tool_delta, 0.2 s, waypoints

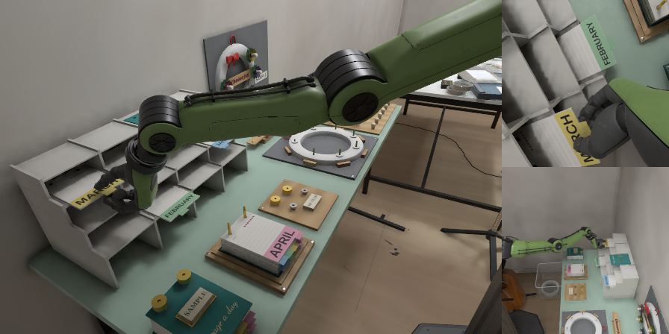R -290 347 488, -94 31 13, 32 94 13, 16, tips 15 31 125, 24 62 126, 6 62 126, -10 41 66. Base. Camera 518, -3 53 85, 100 5 0

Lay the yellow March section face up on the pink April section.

R499498507500497502501t500500499i500501500m500500500r500500500 B500500500
